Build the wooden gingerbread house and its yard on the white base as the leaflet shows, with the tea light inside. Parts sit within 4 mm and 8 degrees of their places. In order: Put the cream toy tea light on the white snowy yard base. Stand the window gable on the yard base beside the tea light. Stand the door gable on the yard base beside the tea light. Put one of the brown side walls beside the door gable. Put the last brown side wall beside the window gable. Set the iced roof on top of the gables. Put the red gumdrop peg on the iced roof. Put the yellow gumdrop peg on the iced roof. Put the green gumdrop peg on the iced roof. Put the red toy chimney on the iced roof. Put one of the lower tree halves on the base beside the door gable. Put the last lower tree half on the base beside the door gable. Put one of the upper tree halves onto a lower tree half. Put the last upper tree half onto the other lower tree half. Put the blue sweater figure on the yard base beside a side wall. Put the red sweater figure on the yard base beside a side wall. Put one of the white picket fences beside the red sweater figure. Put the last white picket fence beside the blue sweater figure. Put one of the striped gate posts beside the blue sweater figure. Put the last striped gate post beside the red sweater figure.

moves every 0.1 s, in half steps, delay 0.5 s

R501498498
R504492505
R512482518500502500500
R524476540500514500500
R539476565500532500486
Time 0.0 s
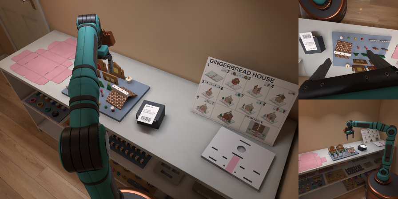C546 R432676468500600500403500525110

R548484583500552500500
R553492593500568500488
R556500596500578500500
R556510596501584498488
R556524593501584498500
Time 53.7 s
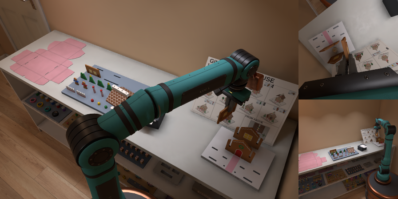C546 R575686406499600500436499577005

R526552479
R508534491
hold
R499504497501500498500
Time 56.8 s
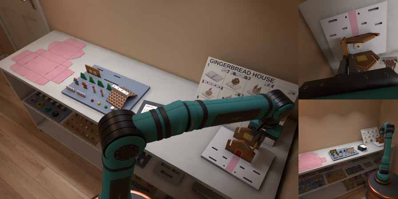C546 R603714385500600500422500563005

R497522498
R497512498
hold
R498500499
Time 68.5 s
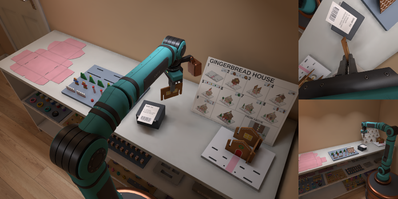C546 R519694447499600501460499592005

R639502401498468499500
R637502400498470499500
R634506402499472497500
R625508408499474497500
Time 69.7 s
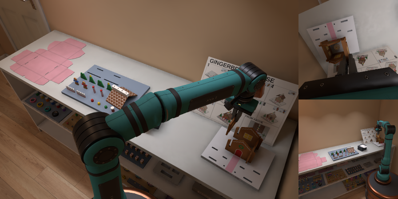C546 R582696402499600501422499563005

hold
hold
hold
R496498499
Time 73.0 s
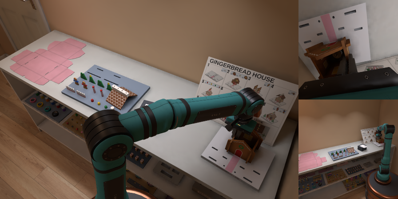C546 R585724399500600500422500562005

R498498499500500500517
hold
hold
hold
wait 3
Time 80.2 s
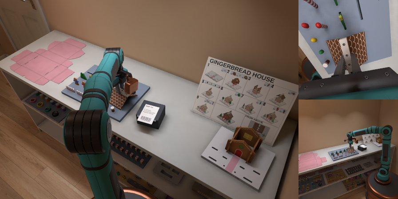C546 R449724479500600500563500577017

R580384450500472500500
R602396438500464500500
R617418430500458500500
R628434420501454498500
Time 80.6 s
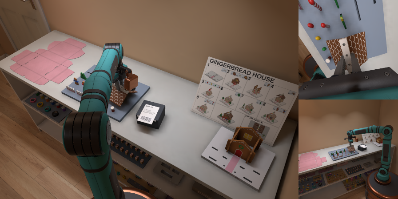C546 R450713478500600500563500578017

R635452417499454497500
R639464415499454497500
R642476415499454497500
R643486413499454497500
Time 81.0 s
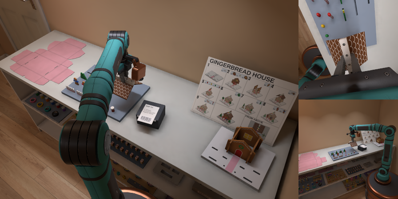C546 R461696472500600500553500585017

R643492413499454497500
R644496411499456497500
R643498413499456497500
R643500413499454497500
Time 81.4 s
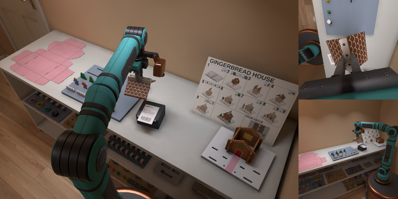C546 R484687458499600500527500596017

R643500413499454497500
R643500413499454497500
R643500413498454499500
R643500413498454499500
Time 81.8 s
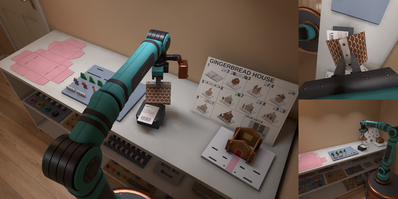C546 R504685446500600500505500600017

R644502411498454499500
R644502411499454497500
R644504411499454497500
R643506413499454497500
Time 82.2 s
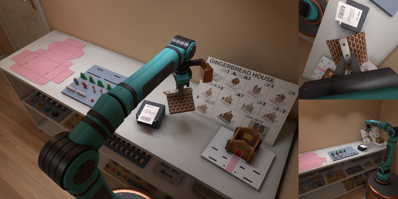C546 R527685433500600501480499598017

R643512413499454497500
R642518415498456499500
R638526417498458499500
R627534422500464500500
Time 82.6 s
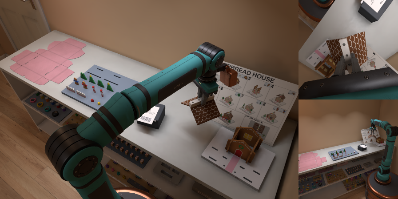C546 R553686417500600501453499588017

R607548434501474498500
R580554450501484498500
R548556467
R523550484
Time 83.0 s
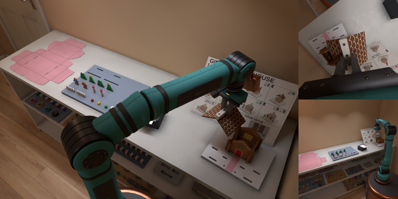C546 R572687405500600501434499575017

R507532493498500499500
hold
R498504499
hold
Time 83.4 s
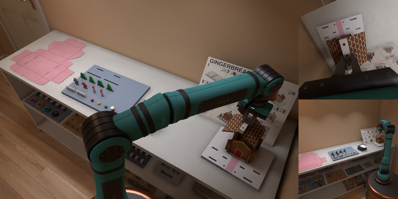C546 R591694394500600501423499564017

hold
hold
hold
hold
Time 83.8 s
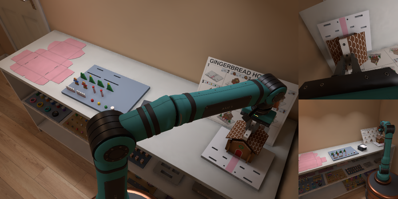C546 R594701392500600501422499563017

R496496499
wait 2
R497498498
R497504498
R497508498
R497510498
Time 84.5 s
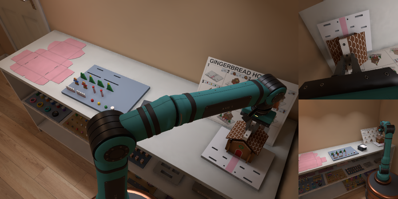C546 R594701392500600501422500563017

R498510499
R498510499
R497510501
R496510499
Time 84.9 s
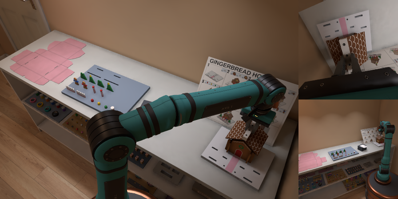C546 R594701392500600501422500563017

R497510498
R497510498
R498510499
R498510499
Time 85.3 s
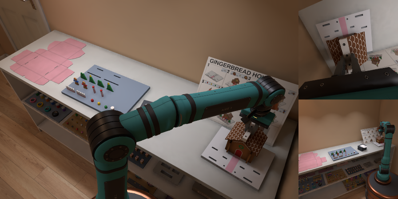C546 R594703392500600501422500563017

R498508499
R498508499
hold
R498496499
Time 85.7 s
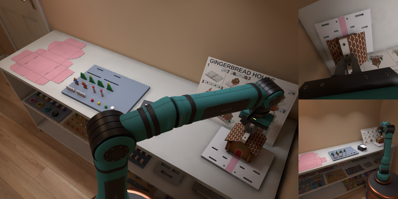C546 R594706392500600501422500563017

hold
hold
hold
hold
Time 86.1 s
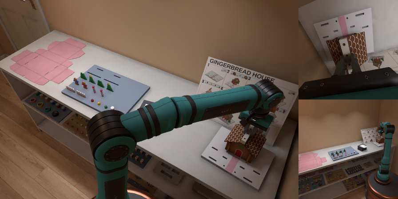C546 R594707392500600501422500563017

hold
hold
R497498498500500500517
hold
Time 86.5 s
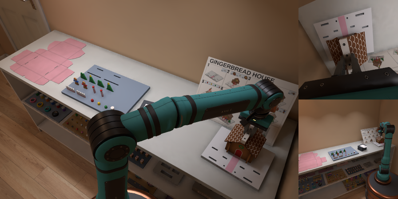C546 R594707392500600501422500563017

hold
hold
hold
R498484499
R497464501
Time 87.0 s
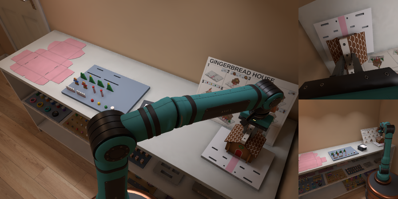C546 R594707392500600501422500563034

R488448504
R471446512
R441452523
R409460538
R380468549500498500500
R359476559
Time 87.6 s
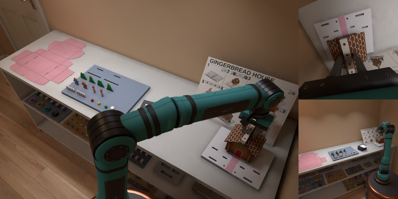C546 R594706392500600501422499563034

R348482564500496500500
R342488567
R341490569
R339494568502498501500
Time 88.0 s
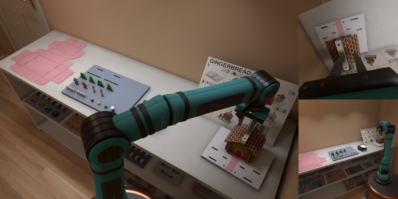C546 R584697397500600500422500563034

R341496569502496501500
R342498567
R342498567
R340498566502498501500
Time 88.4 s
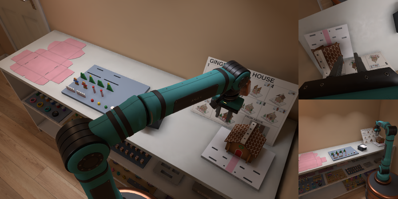C546 R564695406500600500421500561034

R341498569502498501500
R339498568
R341498569501496503500
R341498569
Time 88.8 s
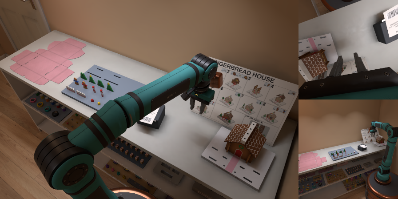C546 R539694417501600500420501560034

R341498569
R341498569502498501500
R341498569502498501500
R341498569501496503500
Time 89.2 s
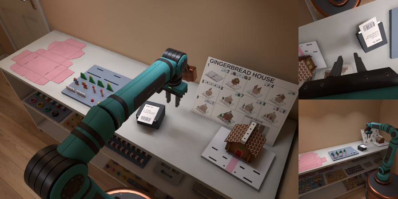C546 R510694430501600500419501559034

R341498569
R341500569
R342504570501498503500
R342510570
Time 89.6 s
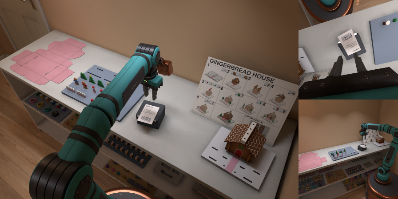C546 R485694441501600500418501558034

R342518570502496501500
R343528568
R347542566501496503500
R351556564
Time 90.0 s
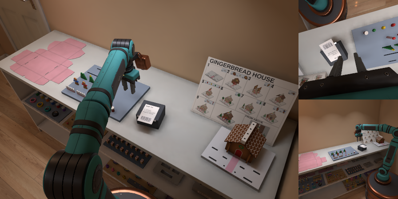C546 R460694452501600499417501556034

R364578558501498503500
R381598552
R406614540
R432622529501498503500
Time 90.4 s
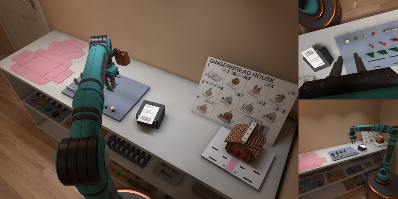C546 R439697462501600500417501555034

R460612516
R480592508
R493562503
hold
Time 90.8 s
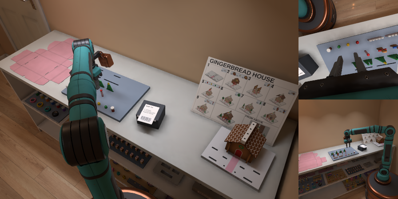C546 R416708472501600500416501554034

R500512500
hold
hold
R501498498
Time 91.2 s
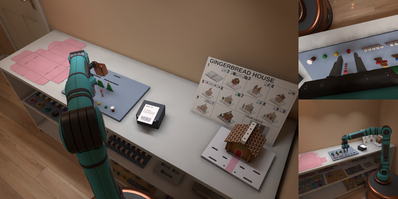C546 R407727476500600499415501553034

hold
R502498497
R504498498
hold
R504498498
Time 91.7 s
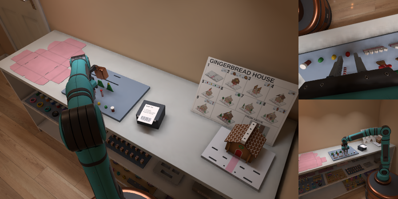C546 R407730476500600500415500553034

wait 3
R501512498
R501526498
R501534498
R502532497
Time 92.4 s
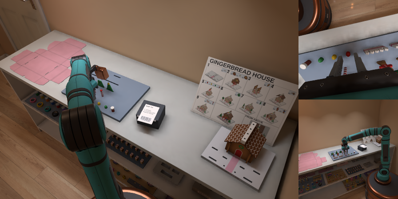C546 R407731476500600500415500553034

R502520497
hold
R501502498
R501498498500500500466
hold
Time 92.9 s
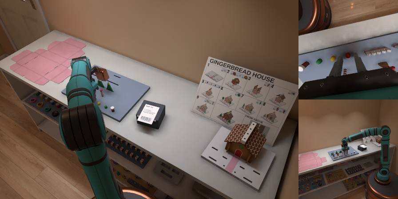C546 R407734476500600500415500553034

hold
hold
hold
hold
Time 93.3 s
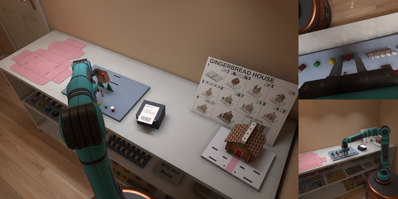C546 R407737476500600500415500553034

R501480498
R502460497
R503428495
R509402494
R523376487
R541358479
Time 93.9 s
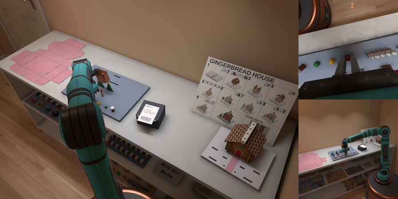C546 R407737476500600500415500553014

R567356465500502500500
R588366451
R612388441
R628408432500502500500
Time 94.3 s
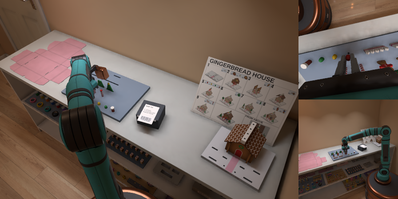C546 R408728475500600500415500553014

R641428426
R648446424499504497500
R652464421
R656476419499504497500
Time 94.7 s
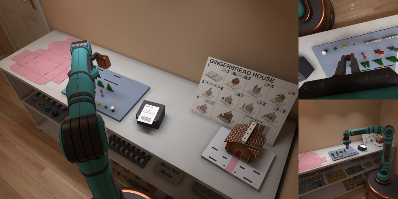C546 R418704470499600500416500554014

R656488419
R657492417
R657498417499502497500
R658500419
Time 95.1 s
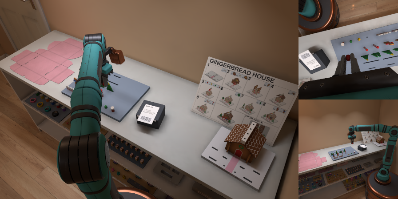C546 R437693460499600500416499555014

R658500419499504497500
R658502419
R658500419499504497500
R657500417
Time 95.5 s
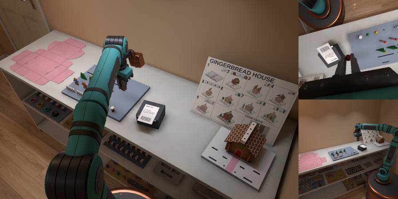C546 R465690446499600500417499556014

R657500417
R658500419498502496500
R658500419
R658500419498504499500
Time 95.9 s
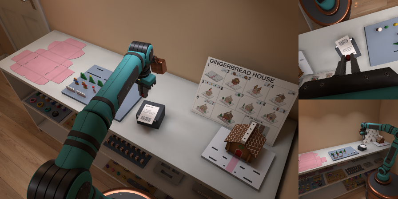C546 R490690433499600501418499558014

R658500419
R660502417498504499500
R660502417
R660504417
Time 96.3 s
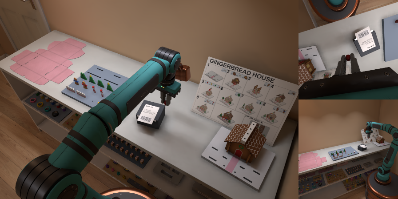C546 R512690422499600501419499559014

R657504417499502497500
R657506417
R652508421499504497500
R645510424
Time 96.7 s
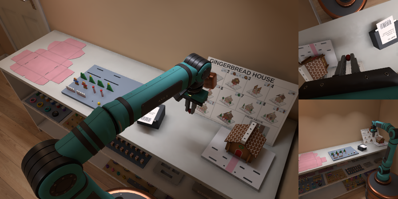C546 R537690409498600501420498560014

R623514436
R598518448
R561526466
R534528482
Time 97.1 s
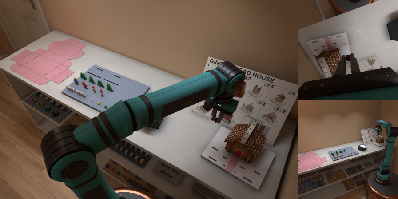C546 R565691395499600501421498561014

R513524492498500499500
hold
hold
hold
